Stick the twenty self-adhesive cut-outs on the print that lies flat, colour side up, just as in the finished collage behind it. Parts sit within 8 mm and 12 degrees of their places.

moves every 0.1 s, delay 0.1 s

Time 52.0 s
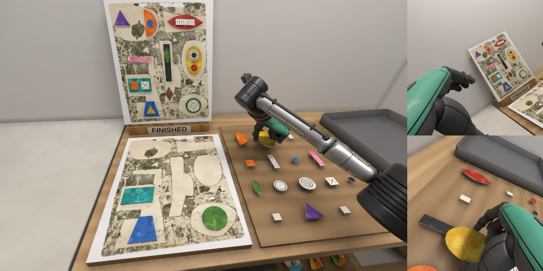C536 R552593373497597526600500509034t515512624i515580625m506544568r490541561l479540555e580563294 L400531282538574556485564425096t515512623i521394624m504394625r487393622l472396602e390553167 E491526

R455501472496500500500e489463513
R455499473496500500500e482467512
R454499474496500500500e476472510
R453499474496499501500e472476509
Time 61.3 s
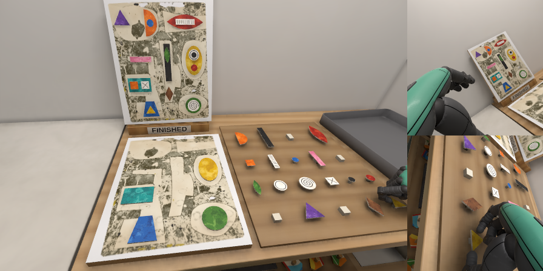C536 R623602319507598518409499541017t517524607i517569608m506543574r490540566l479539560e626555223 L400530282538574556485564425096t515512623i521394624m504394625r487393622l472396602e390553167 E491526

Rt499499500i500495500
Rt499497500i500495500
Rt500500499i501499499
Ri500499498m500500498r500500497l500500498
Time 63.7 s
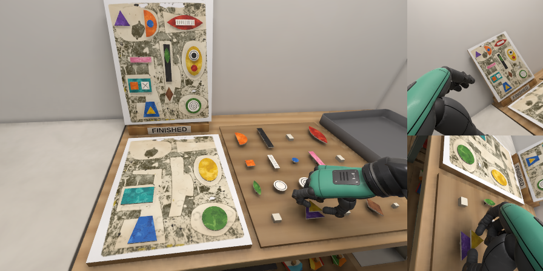C536 R562596312507598517409500540013t517526606i518565607m506543568r490541561l478540555e627552227 L400531282538574556485564425096t515512623i521394624m504394625r487393622l472396602e390553167 E491526

R445499493
R445500493
R445500493
R445500494
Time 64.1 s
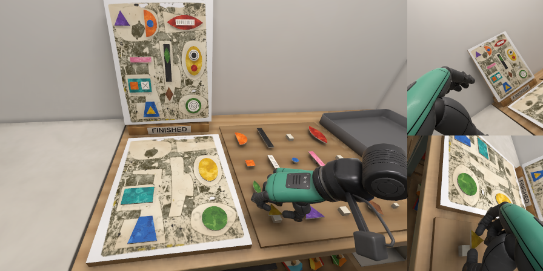C536 R539596309507598516408500540013t517526606i518565607m506543568r490541561l478540555e626542245 L400531282538574556485564425096t515512623i521394624m504394625r487393622l472396602e390553167 E491526

R445500494
R445499494
R444499494
R444499494
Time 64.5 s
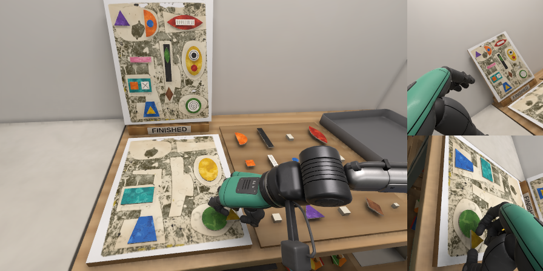C536 R515596306507598516408500540013t517526606i518565607m506543568r490541561l478540555e615531270 L400531282538574556485564425096t515512623i521394624m504394625r487393622l472396602e390553167 E491526

R445499495
R445499495
R445500495501501501500
R449503494e446501527
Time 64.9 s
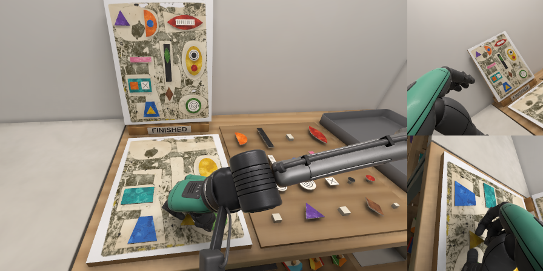C536 R492596304507599516408500540012t517527606i518564607m506543568r490541561l478540555e593527291 L400531282538574556485564425096t515512623i521394624m504394625r487393622l472396602e390553167 E491526

R456506495e451501519
R470510497
R483511499
R494509499
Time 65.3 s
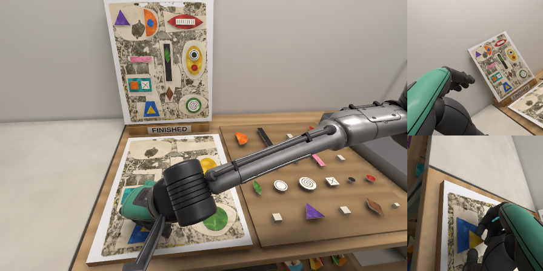C536 R475598301507599516409500541012t517527606i518564607m506543568r490541561l478540555e573527300 L400530282538574556485564425096t515512623i521394624m504394625r487393622l472396602e390553167 E491526

hold
R500500500500500500500
hold
hold
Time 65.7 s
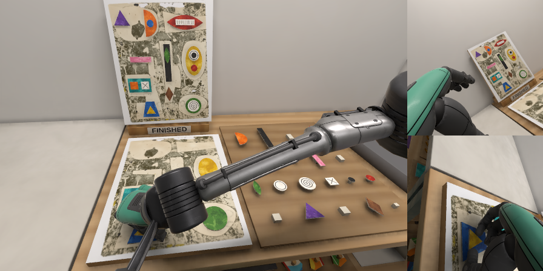C536 R471601301506598516409499541012t517527606i518564607m506543568r490541561l478540555e571529301 L400531282538574556485564425096t515512623i521394624m504394625r487393622l472396602e390553167 E491526

R500500502500496500500
R500500503500492500500
R501500503500490500500
R501501503500490500500
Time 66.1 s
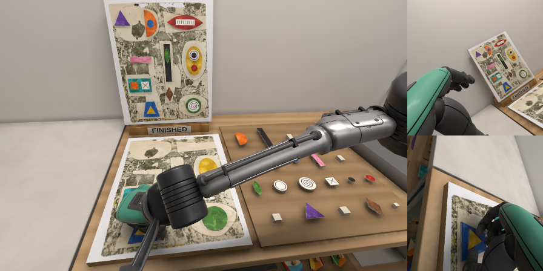C536 R471601302506598516406500535012t517527606i518564607m506543568r490541561l478540555e572529300 L400531282538574556485564425096t515512623i521394624m504394625r487393622l472396602e390553167 E491526

R500501502500493500500
R500501500
Rt500501500i500498500
Ri500499502m500500506r500499505l501499504
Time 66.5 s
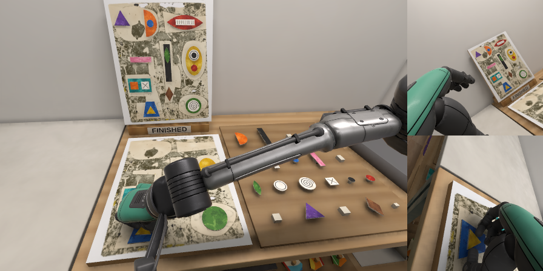C536 R471602303504598517403500526011t517527606i518563606m506543568r490541561l478540555e573529300 L400531282538574556485564425096t515512623i521394624m504394625r487393622l472396602e390553167 E491526

Rt500504501i500497502
Ri500496501
Rt500498500i499506500l500500501
Rt500493501i499513499
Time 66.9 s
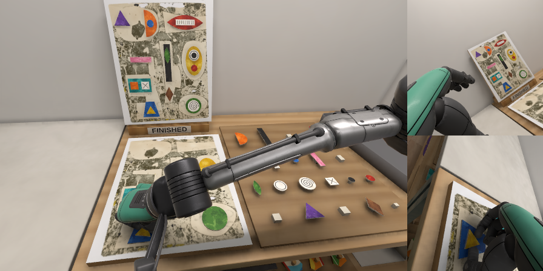C536 R471602303504598517403499526006t517530607i518560608m506543574r490540565l479539559e573529300 L400531282538574556485564425096t515512623i521394624m504394625r487393622l472396602e390553167 E491526

R500500500i498515500
R500499500t500496500i499511500
R500498500i499506500
R502492501i500501500
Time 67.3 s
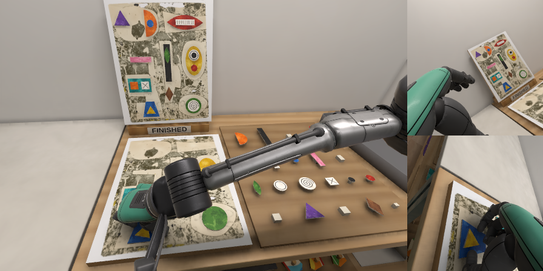C536 R471602303504598517403500526020t517524607i517574607m506543574r490540566l479539559e573529300 L400531282538574556485564425096t515512623i521394624m504394625r487393622l472396602e390553167 E491526

R506487501499500500500i500496501
R519487502499501500500i501495501
R533490504499501500500i500496500e535492486
R545494506498501501500e545496479
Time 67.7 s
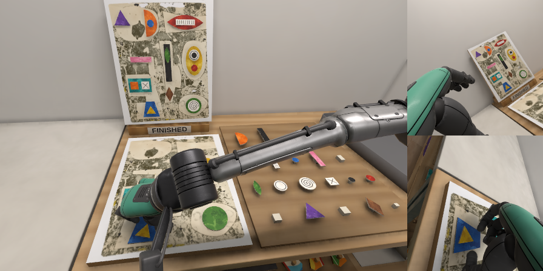C536 R475598303504599516404500526020t517523606i517573608m506543574r490540566l479539559e578527298 L400531282538574556485564425096t515512623i521394624m504394625r487393622l472396602e391553167 E491526

R551498506498501501500e553499472
R554500506498501500500
R554498506498501500500
R554502505497502500500
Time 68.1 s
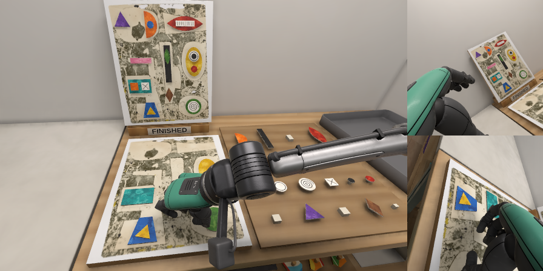C536 R492597305503599515404499528019t517523606i517571608m506543574r490540566l479539559e599526287 L400531282538574556485564425096t515512623i521394624m504394625r487393622l472396602e390553166 E491526

R553500506
R554500507498501500500
R554500506497501500500
R554500506
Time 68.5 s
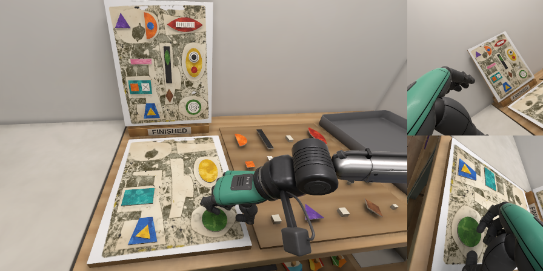C536 R518597308502599512405498530019t517523606i517571608m506543574r490540566l479539559e617533267 L400532282538574556485564425096t515512623i521394624m504394625r487393622l472396602e390553167 E491526

R554499507498501499500
R554500507497502499500e513520455
R554500507497501500500e509520459
R554500507498501500500e505518464
